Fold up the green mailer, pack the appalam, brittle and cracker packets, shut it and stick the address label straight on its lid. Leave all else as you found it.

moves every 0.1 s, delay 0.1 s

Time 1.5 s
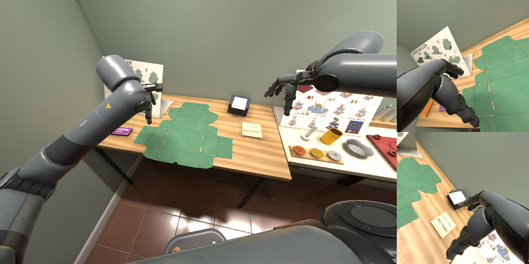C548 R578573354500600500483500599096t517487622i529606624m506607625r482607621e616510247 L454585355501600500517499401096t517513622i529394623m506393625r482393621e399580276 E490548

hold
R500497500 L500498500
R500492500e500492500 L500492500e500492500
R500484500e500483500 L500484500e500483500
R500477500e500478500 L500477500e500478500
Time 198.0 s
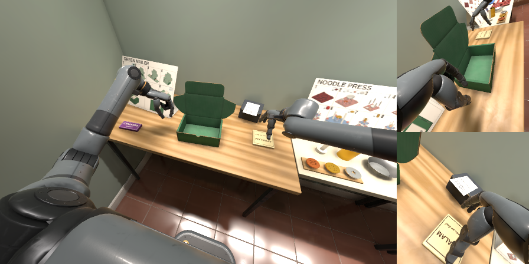C547 R588617368494600503510497599096t517478618i528597626m506598625r483600621e618540261 L464604376511597477411500454010t517472624i525435625m506456575r487460566e410590300 E518547

Rt500499499i500504499
Rt500504502
Ri500501499
Rt500505502
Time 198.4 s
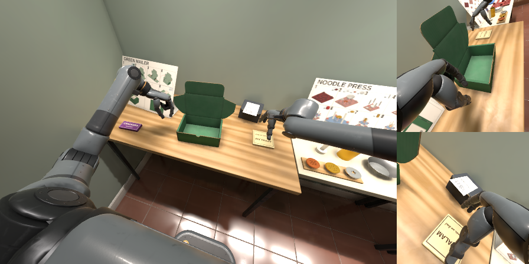C547 R588617368494600503510497599096t517478617i528599625m506600625r483600621e618540261 L464604376511597477411500454010t517472624i525435625m506456575r487460566e410590300 E518547

hold
Rt500497499
Rt500494497i500496501m500498500
Rt500499500i500493502m500496500
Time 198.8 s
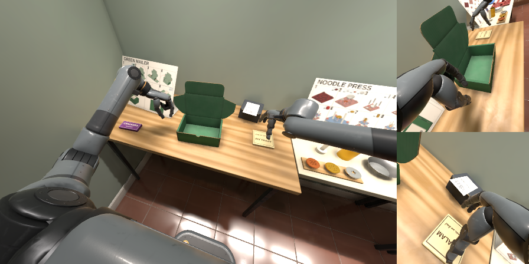C547 R588617368494600503510497599096t517482619i528599625m506600625r483600621e618540261 L464604376511597477411500454010t517472624i525435625m506456575r487460566e410590300 E518547

Rt500505502i499491501m500495500
Rt500492496i500504499m500502500
Rt500497498
Rt500503501
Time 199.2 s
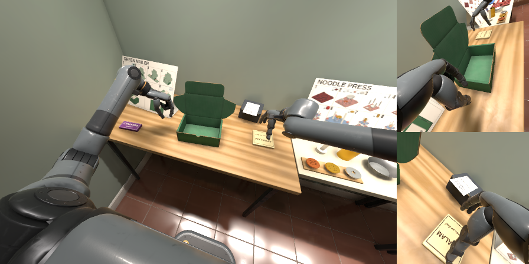C547 R588617368494600503510497599096t517480619i528593626m506596625r483600621e618540261 L464604376511597477411500454010t517472624i525435625m506456575r487460566e410590300 E518547

hold
Rt500505502
hold
Rt500497499
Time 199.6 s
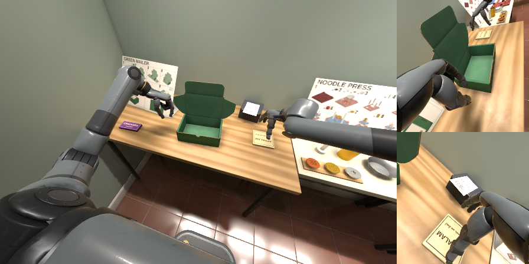C547 R588617368494600503510497599096t517483619i528599625m506600625r483600621e618540261 L464604376511597477411500454010t517472624i525435625m506456575r487460566e410590300 E518547

Rt500493497i500496501m500498500
Rt500499500i499493501m500496500
Rt500505502i499491501m500495500
Rt500507503i500494501m500497500
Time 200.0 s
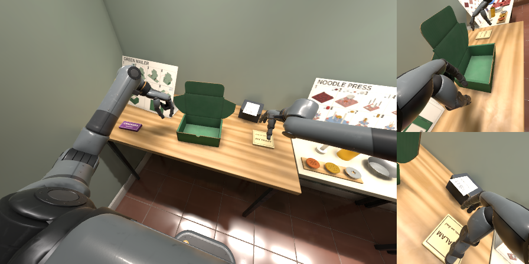C547 R588617368494600503510497599096t517479618i528594626m506597625r483600621e618540261 L464604376511597477411500454010t517472624i525435625m506456575r487460566e410590300 E518547

Rt500493497i501507499m500504500
Rt500497498
Rt500501500
hold
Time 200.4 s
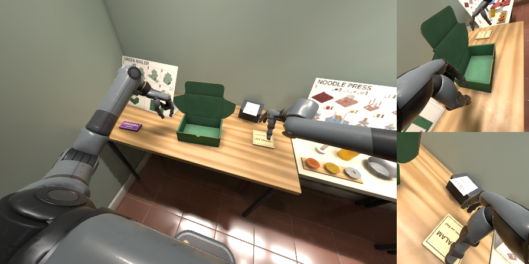C547 R588617368494600503510497599096t517479618i528598625m506599625r483600621e618540261 L464604376511597477411500454010t517472624i525435625m506456575r487460566e410590300 E518547

Rt500503501
hold
Rt500494498i500498500m500499500
Rt500495498i500495501m500497500
Rt500502501i499492501m500495500
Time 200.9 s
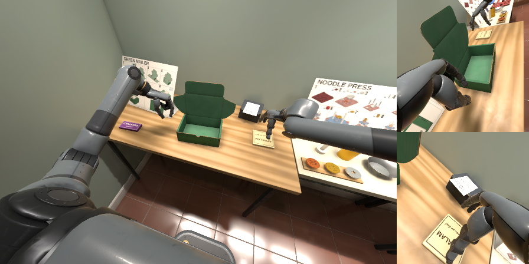C547 R588617368494600503510497599096t517481619i528599625m506600625r483600621e618540261 L464604376511597477411500454010t517472624i525435625m506456575r487460566e410590300 E518547

R500501499t500503501i500497500m500500499r500503499
R500503497t500496498i502513496m500514496r499513496
R500505496500501500500t500489493i503525490m500521492r498521491
R500506496t500487491i503525488m500522490r498521489
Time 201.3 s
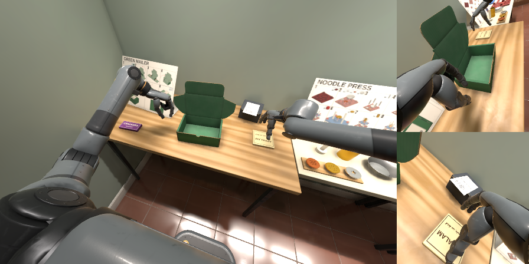C547 R588618367494600504510497599096t517480618i528597625m506601623r482605619e618541261 L464604376511597477411500454010t517472624i525435625m506456575r487460566e410590300 E518547

R500505496i502516490
R500505497500501500500t500496496i501510493m500510494r499507495
R500506496
R500506496r500501499
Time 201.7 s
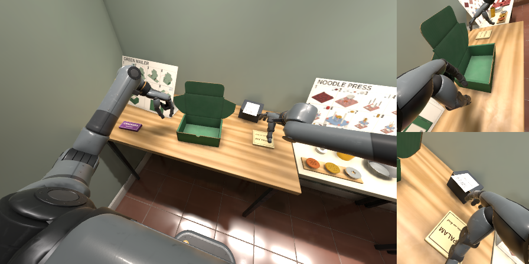C547 R588621366494600504512497599096t517467609i531624611m506625612r480626608e619542260 L464604376511597477411500454010t517472624i525435625m506456575r487460566e410590300 E518547

R500513497
R500526499
R500532500
R500526500
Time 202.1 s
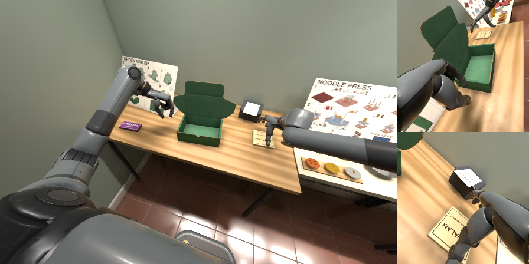C547 R588629365494600503512497599096t517467609i531625610m506627611r480627608e619548261 L464604376511597477411500454010t517472624i525435625m506456575r487460566e410590300 E518547

R500519500
R500516499e498509503
R500512499e498505503
R500505500
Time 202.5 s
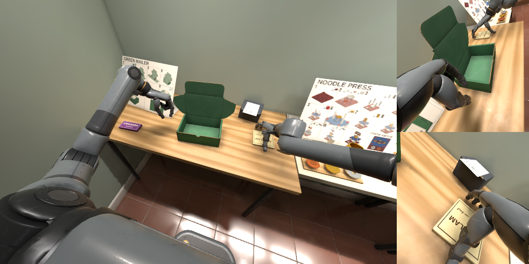C547 R588637365494600503512497599096t517467609i531625610m506627611r480627608e618552262 L464604376511597477411500454010t517472624i525435625m506456575r487460566e410590300 E518547

hold
hold
R500500500t500503505i499496504m500495505r501495504
R500497500t500510508i499490508m500489509r501489508
